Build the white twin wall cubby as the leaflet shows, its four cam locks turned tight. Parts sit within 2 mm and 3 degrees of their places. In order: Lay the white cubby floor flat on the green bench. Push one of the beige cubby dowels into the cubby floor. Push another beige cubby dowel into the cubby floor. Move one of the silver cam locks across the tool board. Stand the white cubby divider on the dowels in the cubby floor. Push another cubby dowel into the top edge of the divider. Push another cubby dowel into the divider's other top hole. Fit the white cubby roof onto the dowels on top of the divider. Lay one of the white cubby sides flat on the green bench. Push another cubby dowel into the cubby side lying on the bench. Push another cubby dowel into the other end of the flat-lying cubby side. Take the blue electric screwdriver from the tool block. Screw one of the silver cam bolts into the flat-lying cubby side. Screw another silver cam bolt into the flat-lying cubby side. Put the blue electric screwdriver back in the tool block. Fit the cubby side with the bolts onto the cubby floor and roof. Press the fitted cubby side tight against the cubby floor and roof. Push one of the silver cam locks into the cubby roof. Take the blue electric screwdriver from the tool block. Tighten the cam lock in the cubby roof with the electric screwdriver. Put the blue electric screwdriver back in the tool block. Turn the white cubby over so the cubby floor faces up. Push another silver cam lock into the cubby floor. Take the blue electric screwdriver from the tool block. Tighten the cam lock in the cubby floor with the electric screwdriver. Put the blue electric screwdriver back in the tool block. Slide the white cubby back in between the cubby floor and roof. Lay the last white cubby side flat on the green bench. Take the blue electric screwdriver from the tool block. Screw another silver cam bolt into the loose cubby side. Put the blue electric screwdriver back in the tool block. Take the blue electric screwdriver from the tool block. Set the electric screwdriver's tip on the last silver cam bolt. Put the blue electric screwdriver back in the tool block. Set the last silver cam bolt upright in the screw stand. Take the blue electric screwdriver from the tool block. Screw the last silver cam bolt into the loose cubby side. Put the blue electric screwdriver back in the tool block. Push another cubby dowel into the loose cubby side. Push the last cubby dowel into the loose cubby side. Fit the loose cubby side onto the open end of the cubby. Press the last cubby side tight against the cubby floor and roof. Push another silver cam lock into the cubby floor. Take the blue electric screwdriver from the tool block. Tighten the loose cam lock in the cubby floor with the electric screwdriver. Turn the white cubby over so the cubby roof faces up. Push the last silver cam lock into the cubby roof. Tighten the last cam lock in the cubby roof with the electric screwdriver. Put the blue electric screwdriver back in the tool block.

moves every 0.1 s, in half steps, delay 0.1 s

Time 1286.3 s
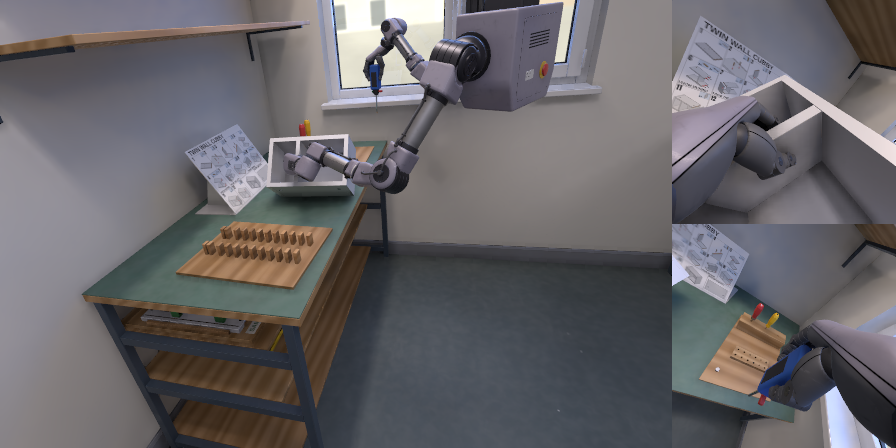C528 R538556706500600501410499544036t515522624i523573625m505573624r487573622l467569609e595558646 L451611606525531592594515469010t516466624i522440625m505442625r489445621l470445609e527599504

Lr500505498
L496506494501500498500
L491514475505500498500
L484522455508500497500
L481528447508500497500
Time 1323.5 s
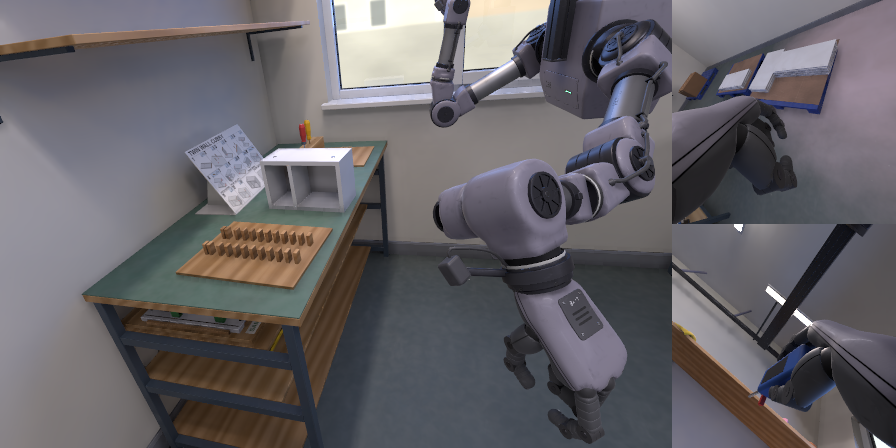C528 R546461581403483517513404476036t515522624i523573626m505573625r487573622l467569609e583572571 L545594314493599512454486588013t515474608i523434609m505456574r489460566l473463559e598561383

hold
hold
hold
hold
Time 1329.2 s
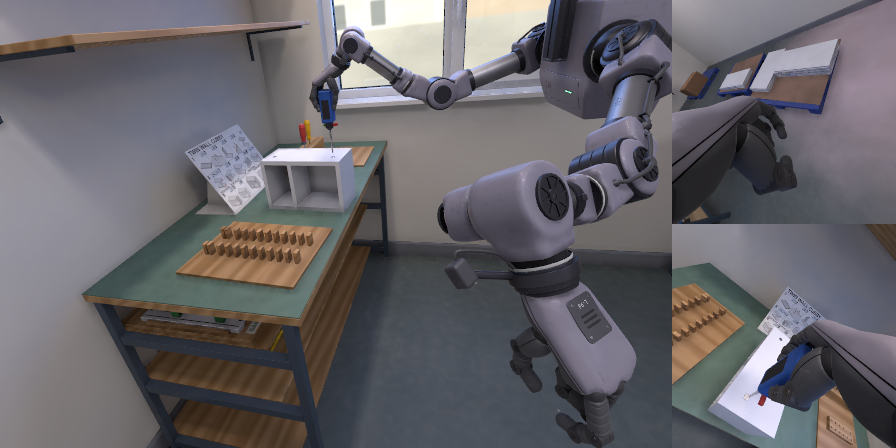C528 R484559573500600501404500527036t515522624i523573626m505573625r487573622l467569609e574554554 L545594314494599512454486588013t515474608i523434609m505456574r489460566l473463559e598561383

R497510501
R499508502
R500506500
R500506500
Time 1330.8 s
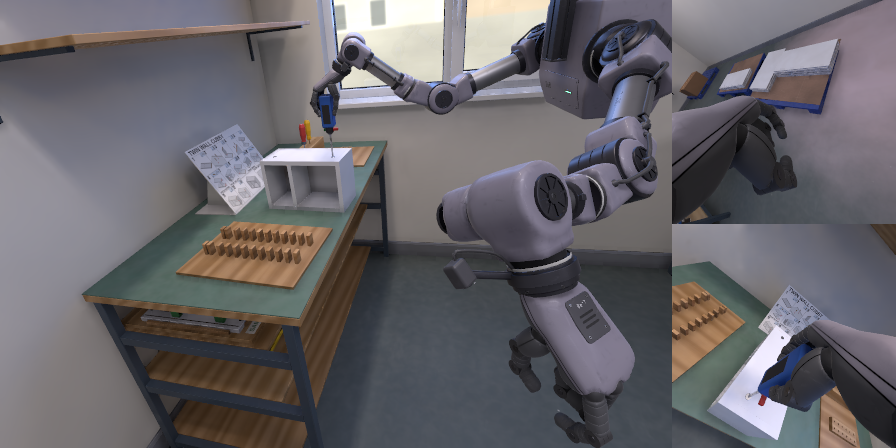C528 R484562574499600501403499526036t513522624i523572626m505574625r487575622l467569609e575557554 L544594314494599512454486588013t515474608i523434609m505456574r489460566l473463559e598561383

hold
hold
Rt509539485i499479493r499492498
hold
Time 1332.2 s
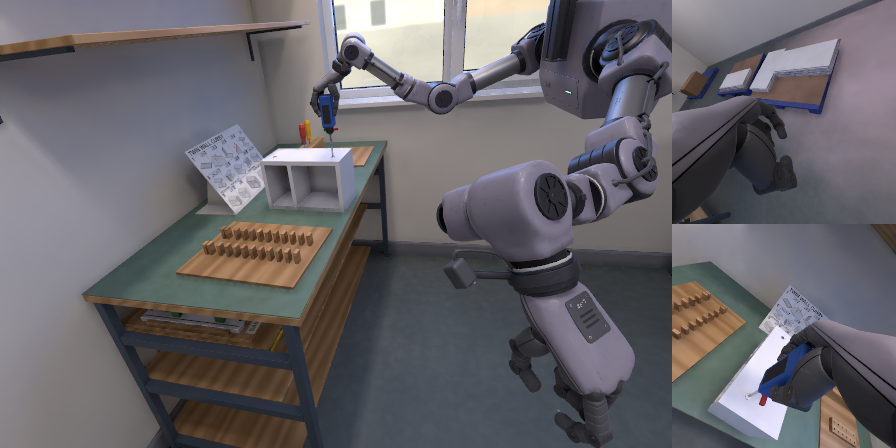C528 R484562574499600501403499526036t515522624i523572625m505574625r487574621l467569609e575557554 L544594314494599512454486588013t515474608i523434609m505456574r489460566l473463559e598561383

Ri499479494r499493499
Rr499494499
Rt507539485r499494499
Ri499478494r499494499
R502508501i499478494r499494499
R500500500i499478494r499494499
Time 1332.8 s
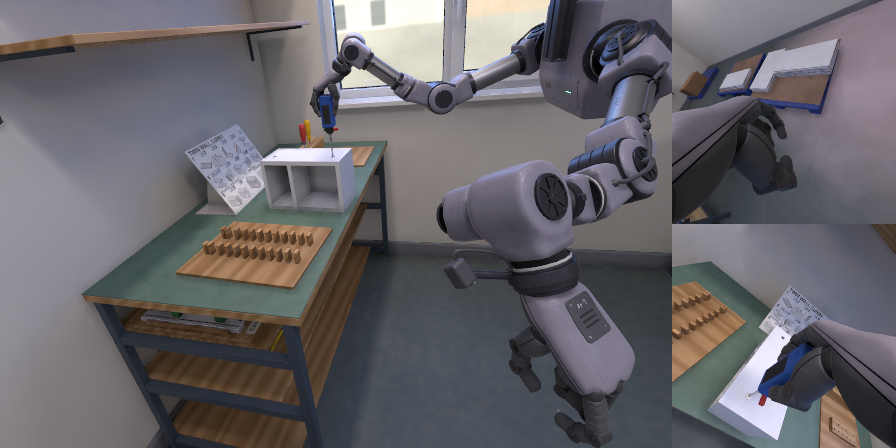C528 R484562574499600501403499526036t515522624i523573625m505574624r487574621l467569609e575557554 L544594314494599512454486588013t515474608i523434609m505456574r489460566l473463559e598561383

R498488499i499478494r499494499
R498476499i499478494r499494499
R497466501t504538485i499477493r499495499
R499466502t503538485i499477493r499495499
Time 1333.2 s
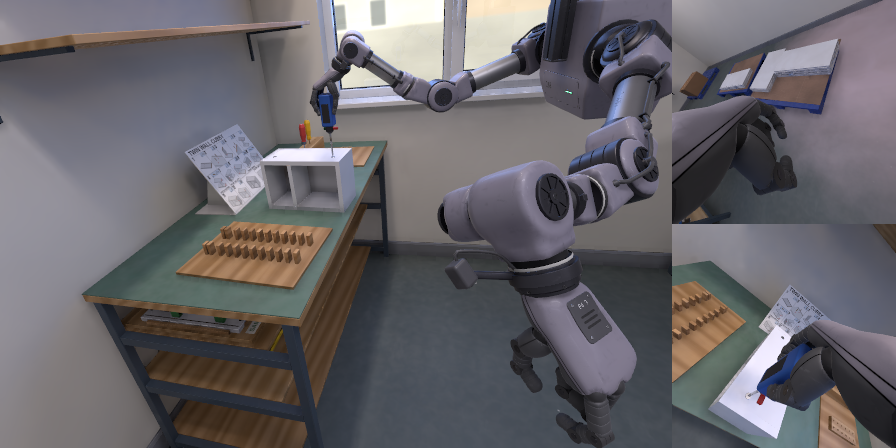C528 R484559573500600501404500526036t519523624i523573626m505573624r487572621l467569609e574554554 L545594314494599512454486588013t515474608i523434609m505456574r489460566l473463559e598561383

R500476500
R500484500
Rt502538485i499477493r499495499
hold
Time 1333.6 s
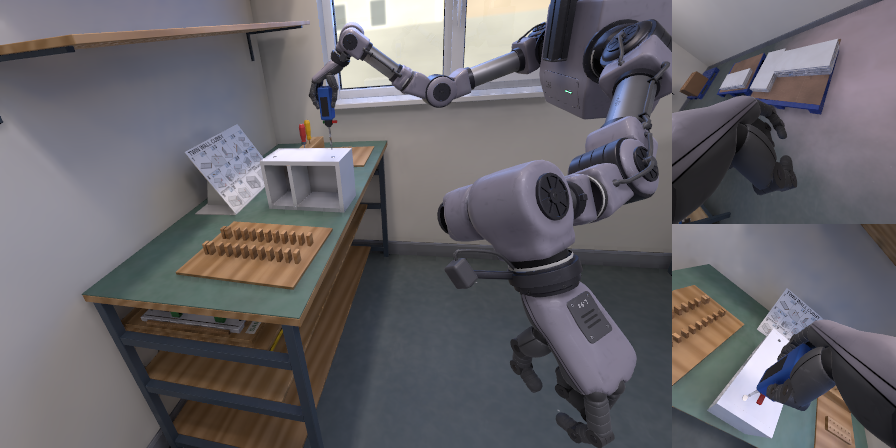C528 R484555573500600501404500527036t518523624i523573625m505573624r487572621l467569609e573551554 L545594314494599512454486588013t515474608i523434609m505456574r489460566l473463559e598561383

hold
hold
hold
Rt502538485i499477493r499494499
hold
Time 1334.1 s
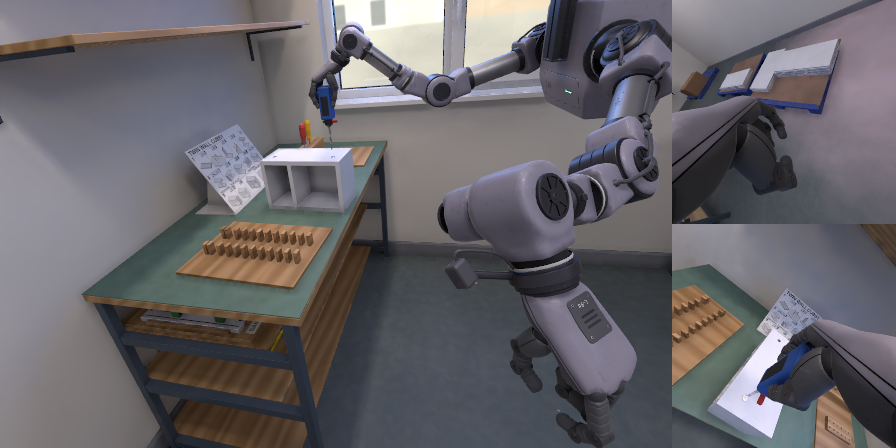C528 R484555574500600501404500527036t517522624i523573625m505573625r487572621l467569609e573551554 L545594314494599512454486588013t515474608i523434609m505456574r489460566l473463559e598561383

hold
R523498540
R545496579
R555496598500498500500
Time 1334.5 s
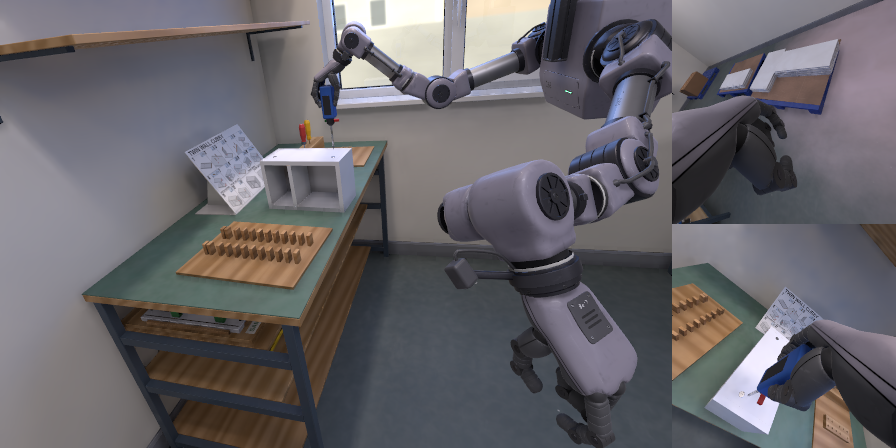C528 R488555581500600501404500527036t517523624i523573625m505573625r487573622l467569609e574555559 L545594314494599512454486588013t515474608i523434609m505456574r489460566l473463559e598561383

R555496598
R552498593t502538485i499477493r500494498
R556498595
R555496596500498500500
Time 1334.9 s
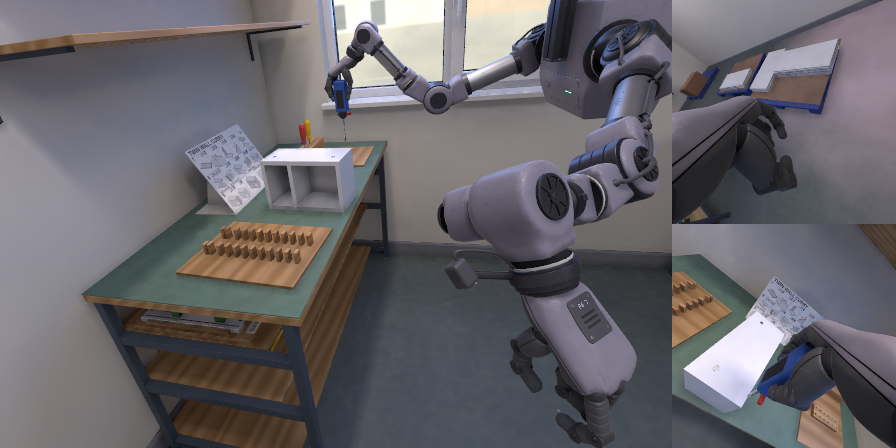C528 R500555602500600501403500526036t516523624i523573625m505573625r487573621l467569609e578562575 L545594314494599512454486588013t515474608i523434609m505456574r489460566l473463559e598560383

R554496596
R554496596
R554496596i499478493m500489496r499494499
R552496593501498498500
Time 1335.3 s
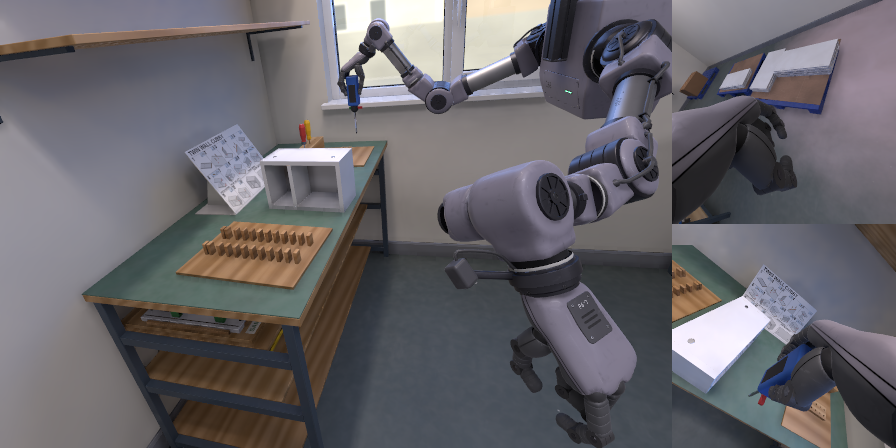C528 R512555623500600501403499525036t515523624i523573625m505574625r487573621l467569609e586564594 L545594314494599512454486588013t515474608i523434609m505456574r489460566l473463559e598560383

R554496594
R554496594
R554498596
R555498596
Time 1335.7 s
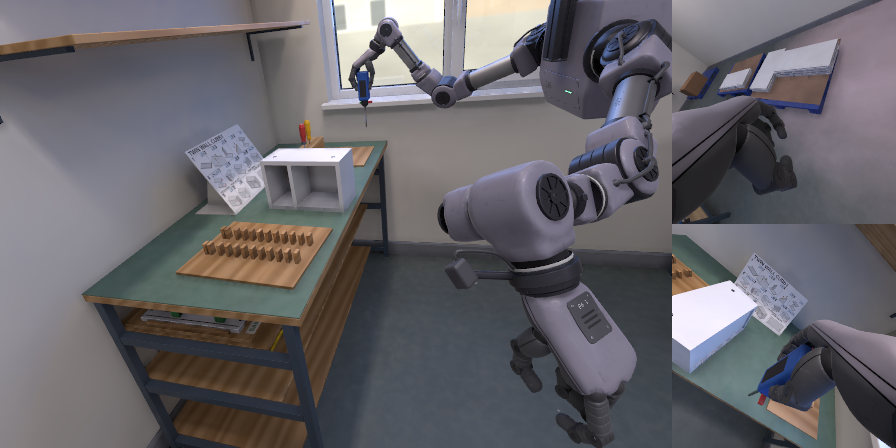C528 R523554643500600501403500524036t515523624i523573625m505574624r487574621l467569609e598562612 L545594314494599512454486588013t515474608i523434609m505456574r489460566l473463559e598560383

R554496594502498501500
R554496594
R554496594
R554496594499500502500
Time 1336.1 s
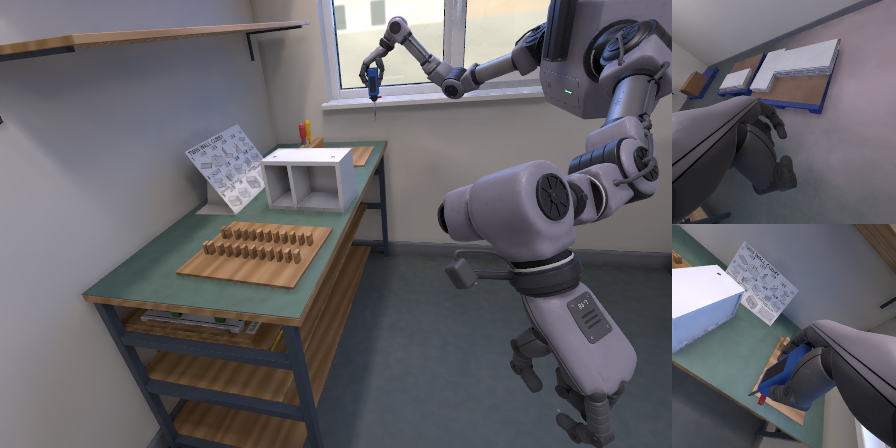C528 R535554663500600502403500523036t515523624i523573625m505574624r487574621l467569609e611557626 L545594314494599512454486588013t515474608i523434609m505456574r489460566l473463559e598561383

R551496590
R531498556500498500500
R509498519
hold
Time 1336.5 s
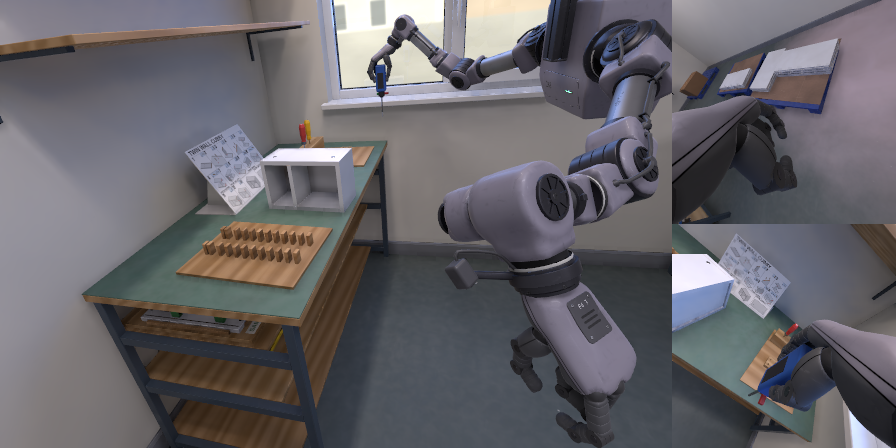C528 R542554676500600501402500521036t515523624i523573625m505574624r487574621l467569609e618553632 L545594314494599512454486588013t515474608i523434609m505456574r489460566l473463559e598561383

hold
hold
B504497500
B510493500
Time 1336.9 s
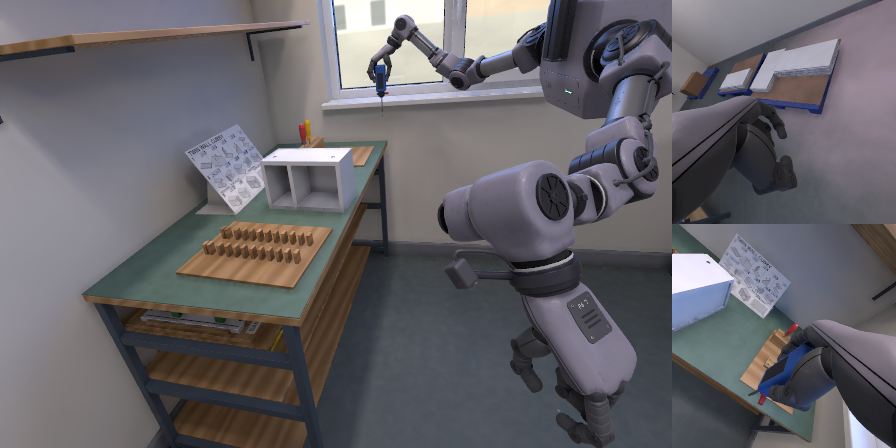C528 R542554676500600501402500522036t515523624i523573625m505574624r487574621l467569609e617553632 L545594314494599512454486588013t515474608i523434609m505456574r489460566l473463559e597561383

B517487500
B524482500
B531477501
B538473501
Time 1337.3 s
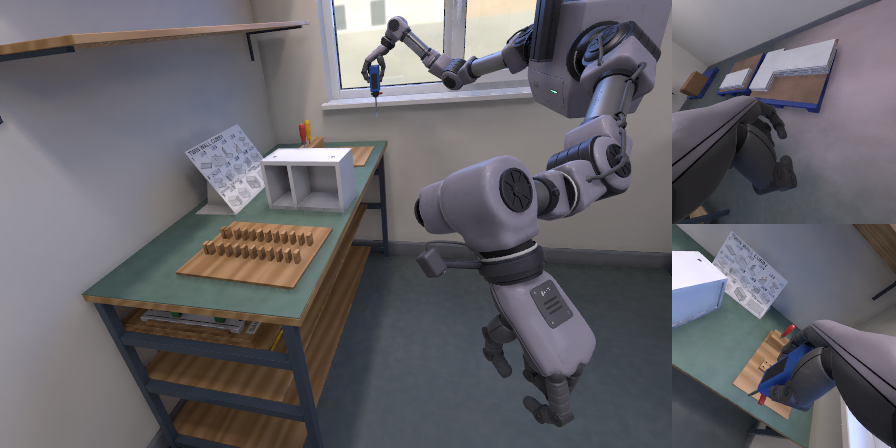C528 R532554684500600501402500522036t515523624i523573625m505574624r487574621l467569609e608553640 L536594322494599512454486588013t515474608i523434609m505456574r489460566l473463559e588561392

B543470501
B548466501
B550463501
B553461500
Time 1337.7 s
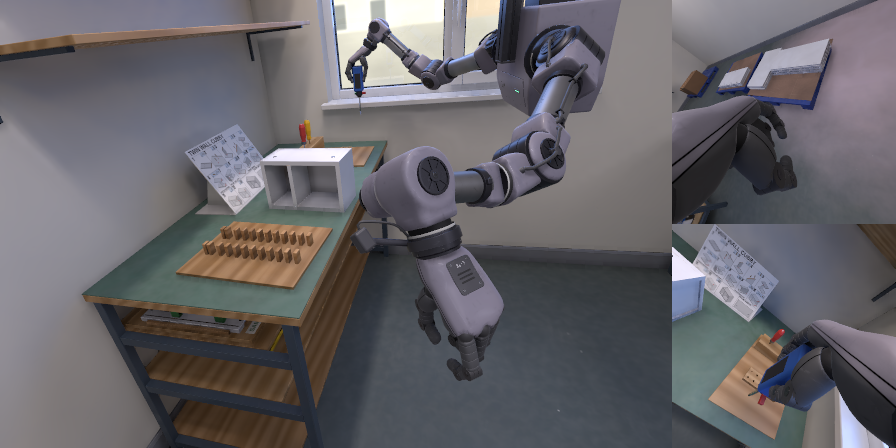C528 R513554700500600501402499521036t515523624i523573625m505574624r487574621l467569609e589553656 L517594338494599512453486587013t515474608i523434609m505456574r489460566l473463559e570561408

B555460500
B557459501
B558459502
B557459501
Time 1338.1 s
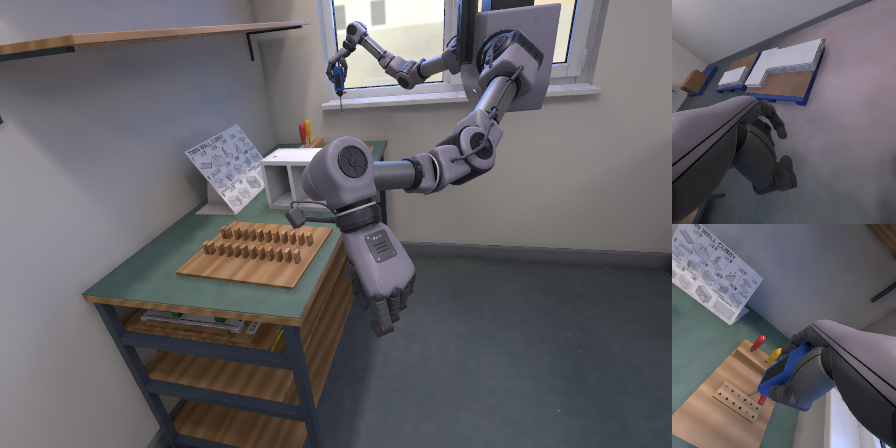C528 R490554720500600501402499521036t515523624i523573625m505574624r487574621l467569609e566553676 L495594358493599512453486587013t515474608i523434609m505456574r489460566l473463559e548561427

B555460501
B551462501
B549464501
B545468500
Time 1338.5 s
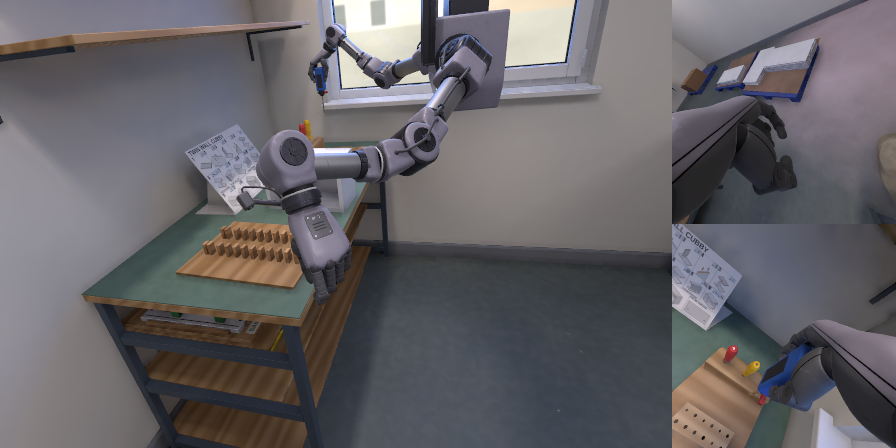C528 R469554738500600501402499521036t515523624i523573625m505574624r487574621l467569609e545553695 L475594376493599512453486587013t515474608i523434609m505456574r489460566l473463559e527561446

B540472500
B533476501
B527480501
B520485500
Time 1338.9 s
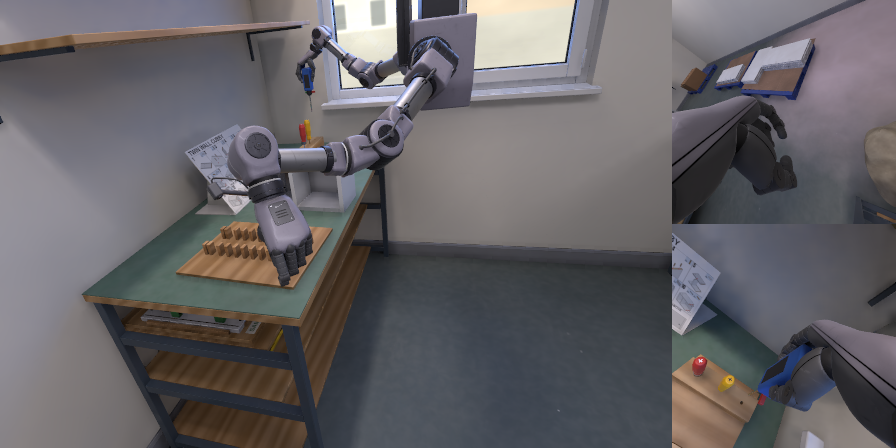C528 R454554750500600501402500521036t515523624i523573625m505574624r487574621l467569609e530553707 L461594388493599512453486587013t515474608i523434609m505456574r489460566l473463559e513561458

B513490500
B506496500
hold
hold
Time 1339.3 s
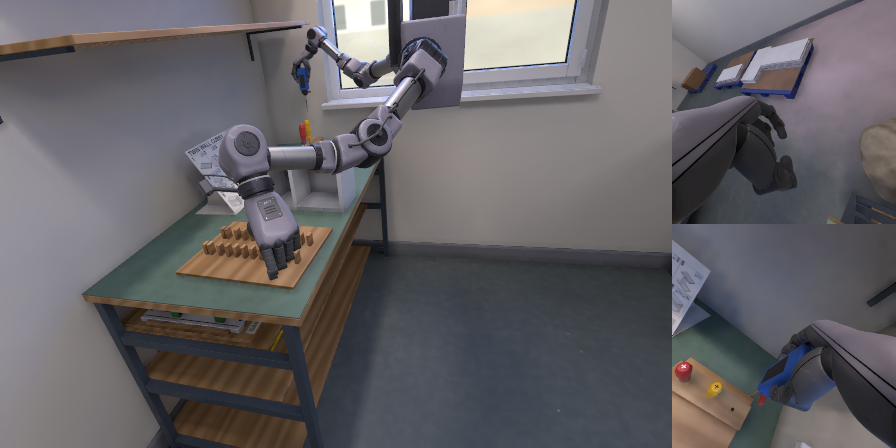C528 R451554753500600501402500521036t515523624i523573625m505574624r487574621l467569609e527553709 L458594391494599512453486587013t515474608i523434609m505456574r489460566l473463559e510561461

hold
hold
hold
hold
R504534502
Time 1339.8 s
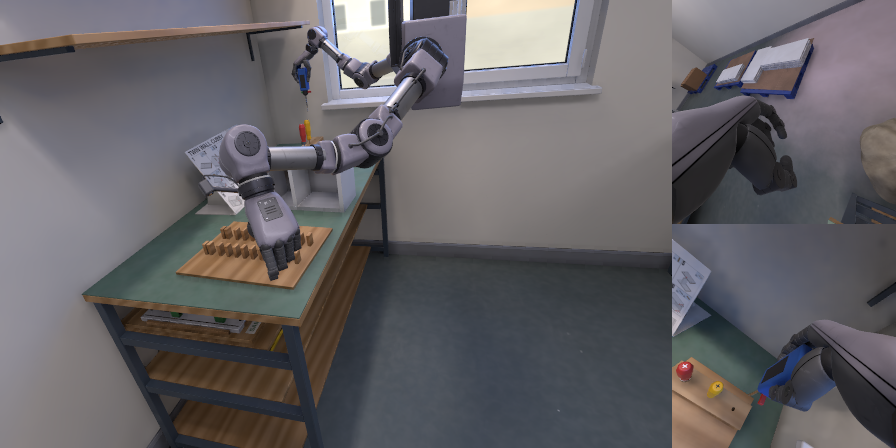C528 R451554753500600501402499521036t515523624i523573625m505574624r487574621l467569609e527553709 L458594391493599512453486587013t515474608i523434609m505456574r489460566l473463559e510561461

R509568504
R514588503500502500500
R513584505
R508578506
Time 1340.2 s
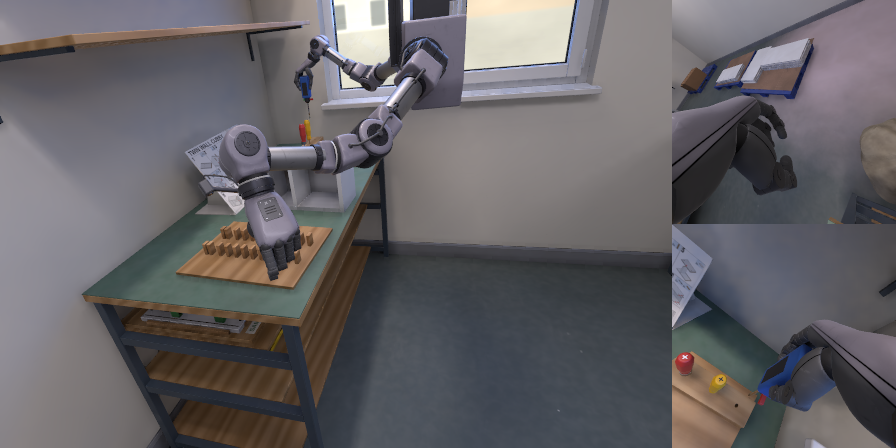C528 R453569754500600501402500521036t515523624i523573625m505574624r487574621l467569609e540559713 L458594391493599512453486587013t515474608i523434609m505456574r489460566l473463559e510561461

R507568505
R506556502
R502538501
R499520502
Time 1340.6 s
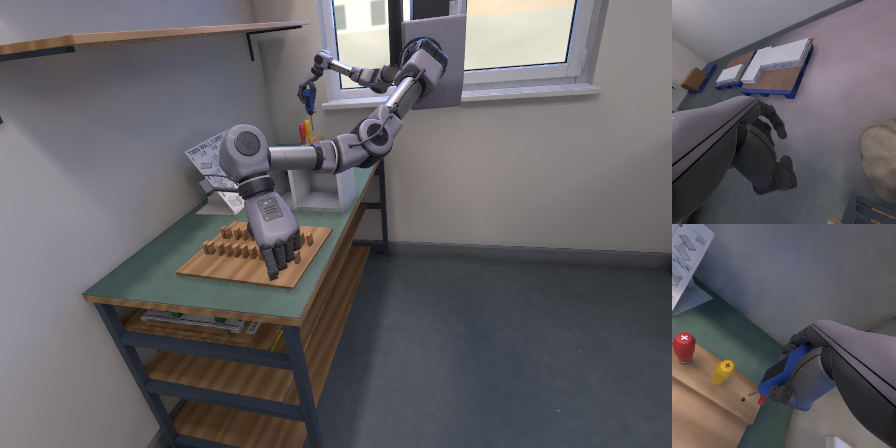C528 R455583754500600501402499522036t515523624i523573625m505574624r487574621l467569609e546562713 L458594391493599512453486587013t515474608i523434609m505456574r489460566l473463559e510561461

R499510502
R499504502
hold
hold
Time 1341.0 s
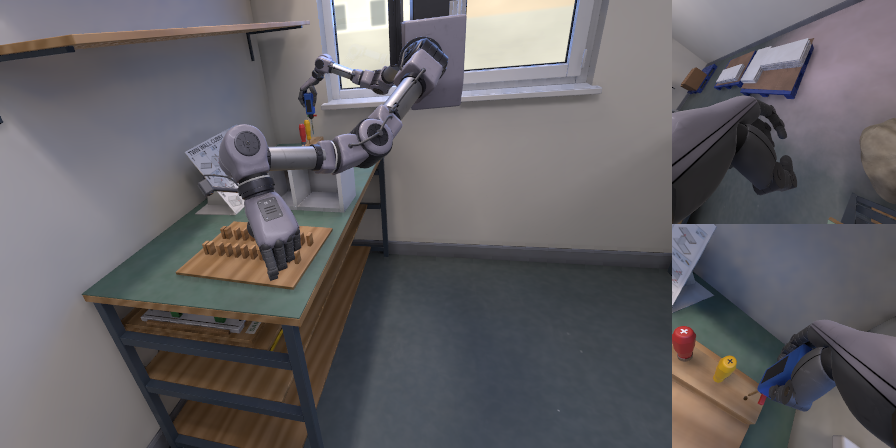C528 R454585754500600501402499521036t515523624i523573625m505574624r487574621l467569609e546563713 L458594391493599512453486587013t515474608i523434609m505456574r489460566l473463559e510561461

hold
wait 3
R500508500
R501518503
R503524503
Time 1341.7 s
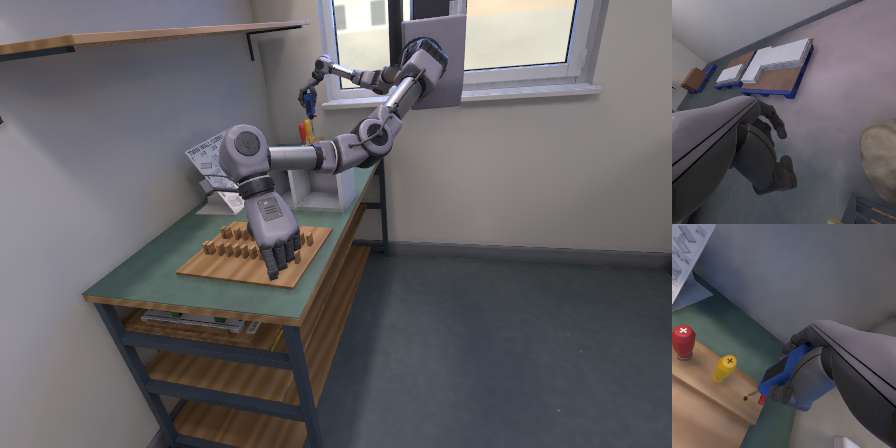C528 R454587755499600501402499521036t515523624i523573625m505574624r487574621l467569609e547563713 L458594391493599512453486587013t515474608i523434609m505456574r489460566l473463559e510561461

R503524503
R501518503
R499512502
R500508500
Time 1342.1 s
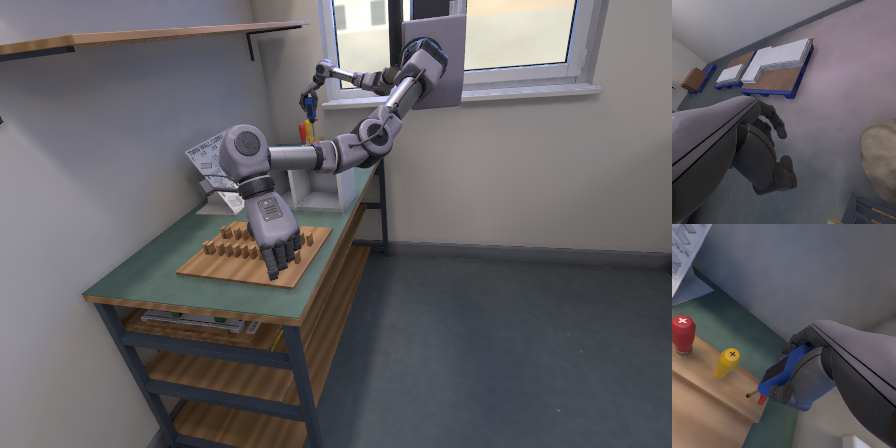C528 R455592755500600501402499521036t515523624i523573625m505574624r487574621l467569609e548565712 L458594391493599512453486587013t515474608i523434609m505456574r489460566l473463559e510561461

R500508500
hold
hold
hold
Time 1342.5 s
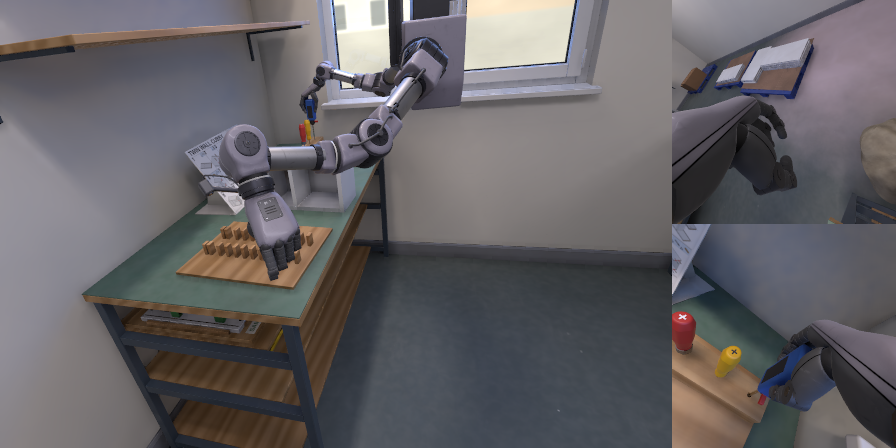C528 R455593755500600501402499522036t515523624i523573625m505574624r487574621l467569609e548565712 L458594391493599512453486587013t515474608i523434609m505456574r489460566l473463559e510561461

hold
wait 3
R499516502
R499534502
R500544500
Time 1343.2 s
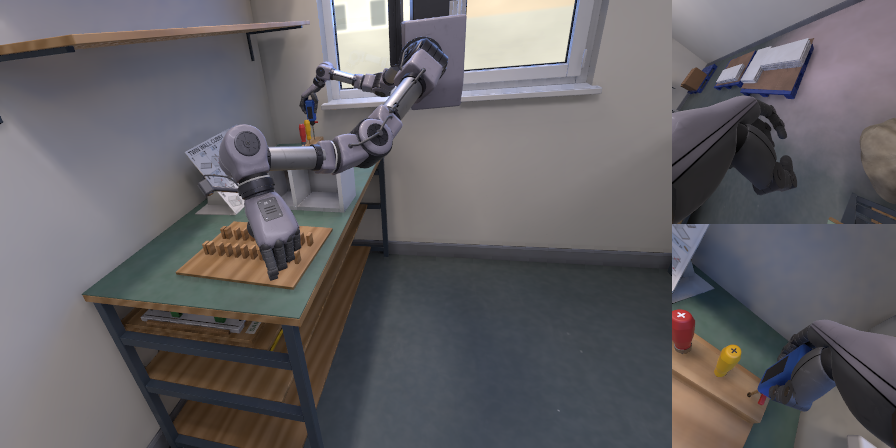C528 R455597755500600501402499522036t515523624i523573625m505574624r487574621l467569609e548566712 L458594391493599512453486587013t515474608i523434609m505456574r489460566l473463559e510561461

R500540500
R500540500
R500538500
R500522500
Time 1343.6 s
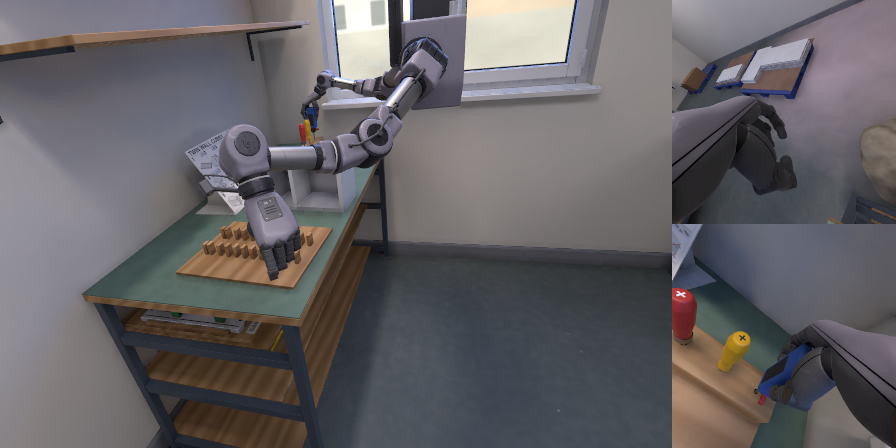C528 R455606755499600501402499522036t515523624i523573625m505574624r487574621l467569609e548570710 L458594391493599512453486587013t515474608i523434609m505456574r489460566l473463559e510561461

hold
hold
hold
hold
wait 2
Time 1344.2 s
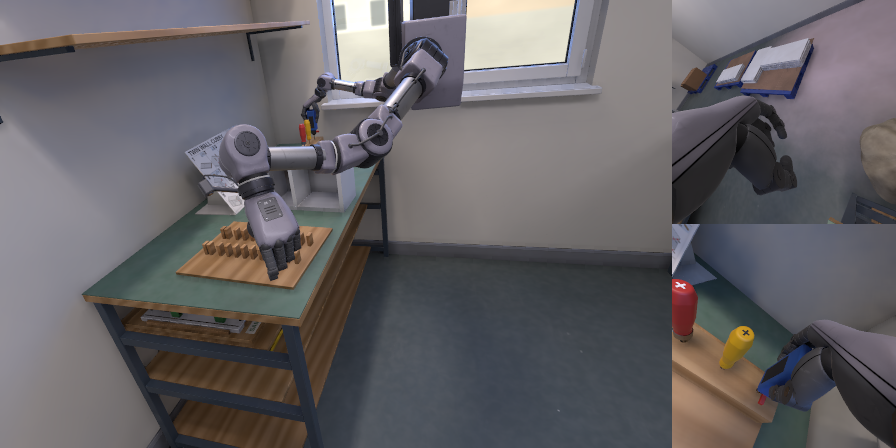C528 R455607755499600501402499522036t515523624i523573625m505574624r487574621l467569609e548570709 L458594391493599512453486587013t515474608i523434609m505456574r489460566l473463559e510561461

hold
R500498500t502520495i500489498m500494499r500497499
Rt499500500i500499500m500499500r500499500
Rt500499500i500501500m500501500r500501500l500501500
hold
Rt500501500i500501500m500501500r500502500l500502500
Ri500501500m500501500l500502500
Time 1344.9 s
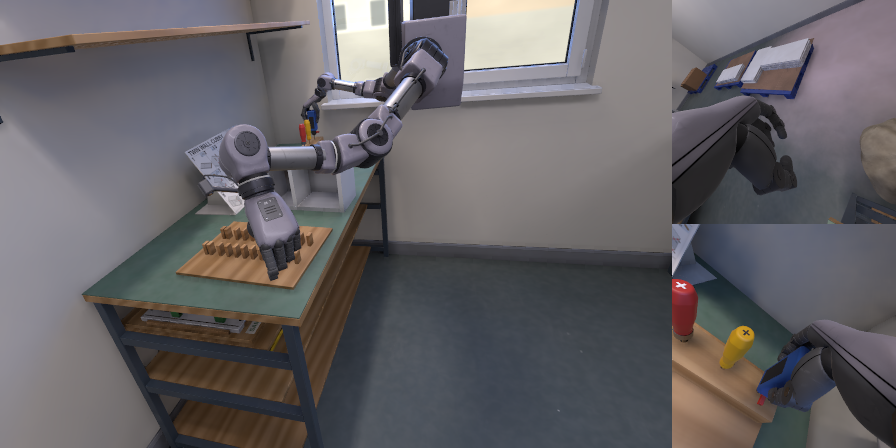C528 R455607755499600501402499522040t515520625i523575625m505575625r487575622l467570609e548570710 L458594391493599512453486587013t515474608i523434609m505456574r489460566l473463559e510561461

Rt500496499i500505500m500505500r500505500l499505500
R500500500t500490499i501509500m500509500r499508500l498510500
Rt500488499i501511500m500511500r499510500l498510500
Rt500490500i501510500m500511500r499510500l498512500
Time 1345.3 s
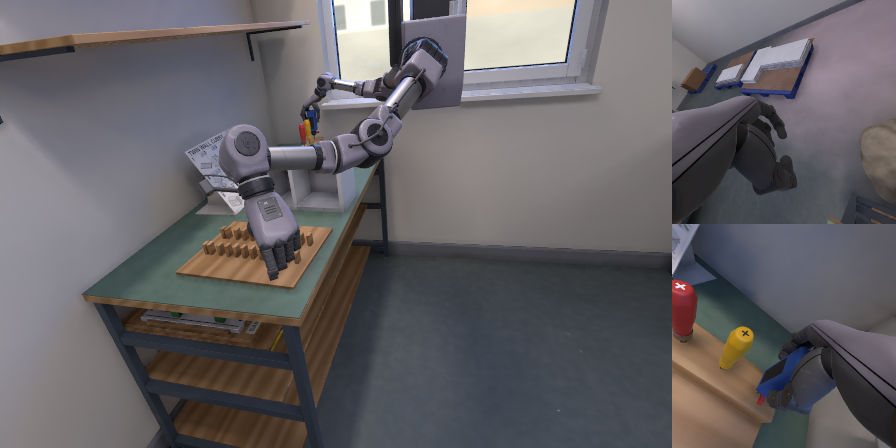C528 R455606755499600501402499522057t515512624i524583625m505583625r486583622l465580610e548570710 L458594391493599512453486587013t515474608i523434609m505456574r489460566l473463559e510561461

Ri500505500m500506500r499506500
Rt500498501i500501500r500502500
Ri500498500m500499500r500499500
Rm500498500r500498500
Rm500497501
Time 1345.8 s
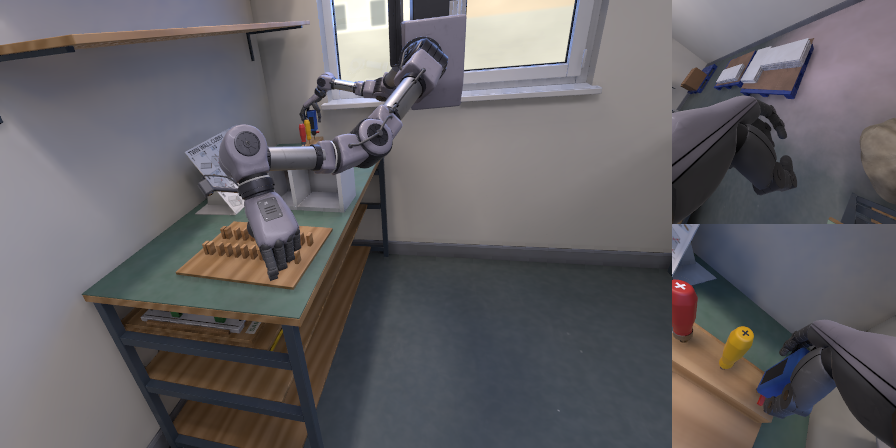C528 R455606755499600501402499522066t515506625i524587625m505589625r486587622l464587610e548570710 L458594391493599512453486587013t515474608i523434609m505456574r489460566l473463559e510561461

hold
Rm500499500
R500484500
R500456500
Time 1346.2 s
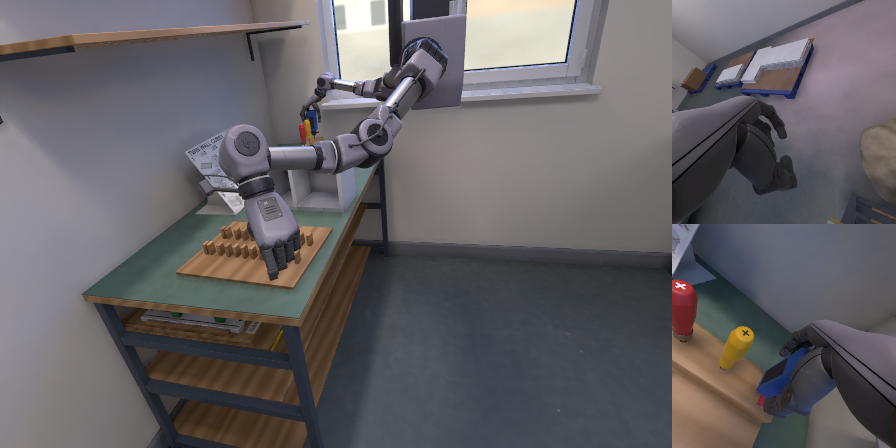C528 R455605755500600501402499521065t515506625i524586625m505586625r486587622l464587610e548570710 L458594391493599512453486587013t515474608i523434609m505456574r489460566l473463559e510561461

R499436502
R499430502
R500432500
R500440500
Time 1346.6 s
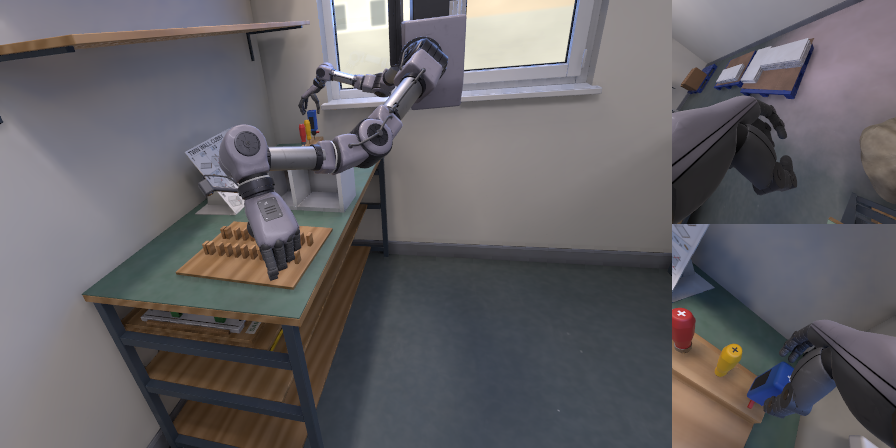C528 R455591755499600501402499522065t515506625i524586625m505587625r486587622l464587610e548565713 L458594391493599512453486587013t515474608i523434609m505456574r489460566l473463559e510561461

R500452500
R500470500
R500484500
hold
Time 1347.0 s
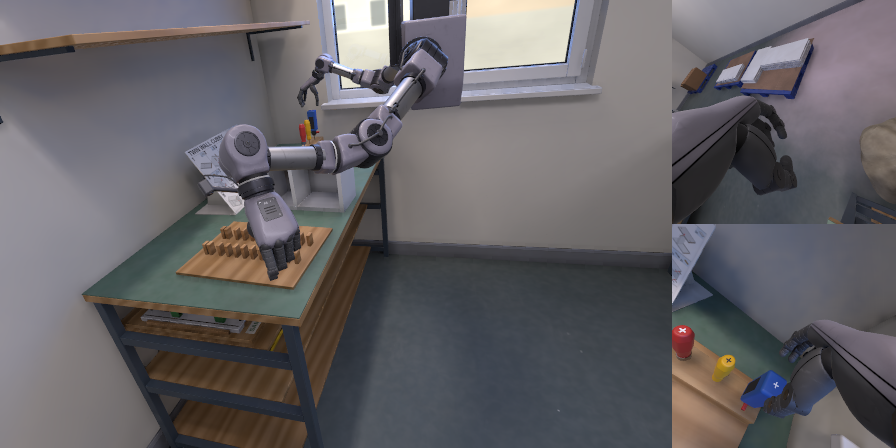C528 R455584755500600501402499522065t515507625i524586625m505587625r486587622l464587610e546562713 L458594391493599512453486587013t515474608i523434609m505456574r489460566l473463559e510561461

hold
hold
hold
hold
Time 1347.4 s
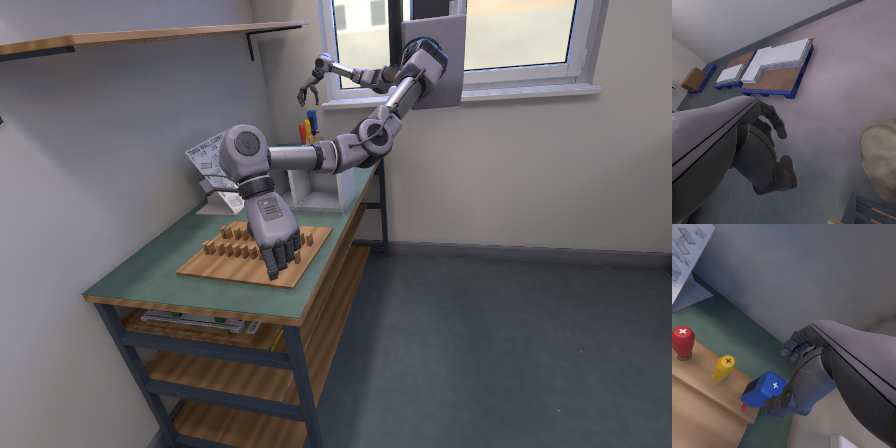C528 R455584755500600501402499522065t515507625i524586625m505587625r486587622l464587610e546562713 L458594391493599512453486587013t515474608i523434609m505456574r489460566l473463559e510561461

hold
hold
hold
hold
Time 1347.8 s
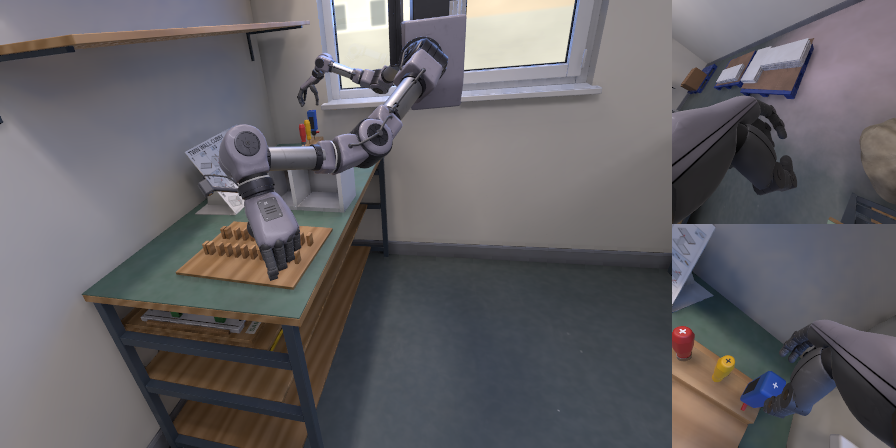C528 R455584755499600501402499522065t515507625i524586625m505587625r486587622l464587610e546562713 L458594391493599512453486587013t515474608i523434609m505456574r489460566l473463559e510561461

done
